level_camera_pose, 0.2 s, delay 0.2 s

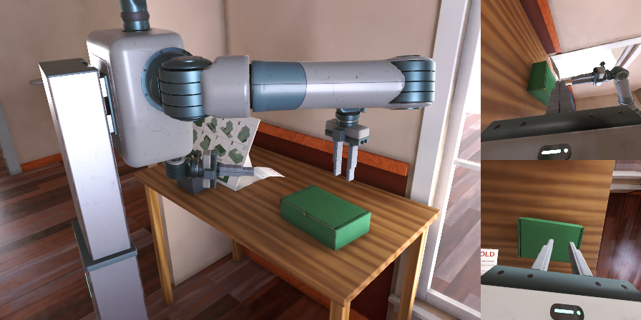R 303 537 1072, 0 100 0, 58 0 -81, 40. L 12 566 1175, 99 10 -2, 10 -99 -6, 0. Base. Camera 729, -2 41 91, 100 4 0
R576634518500600500558500419040 L503642544599510498510401494000 B500500500

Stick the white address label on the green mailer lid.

L526642529599509496509401492000
